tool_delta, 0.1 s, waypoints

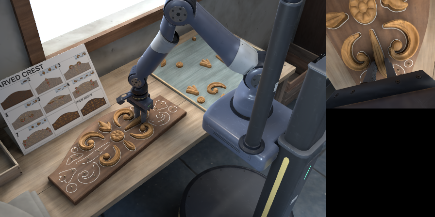R -90 1093 1051, 0 100 -1, -73 1 68, 26. Base. Camera 1136, 0 70 71, 100 0 0

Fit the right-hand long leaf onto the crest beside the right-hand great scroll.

R500500504500499500474 B500500500
